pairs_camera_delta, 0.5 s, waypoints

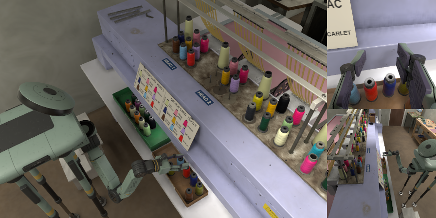R 102 277 1490, 91 -9 41, 35 69 -64, 54. Base. Camera 1561, -7 -66 -75

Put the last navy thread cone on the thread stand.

position x=+2 y=+109 z=+72 rotation rx=-0.2 ry=-0.1 rz=+1.1 | base forward=+0 left=+0 turn_left=+0.0
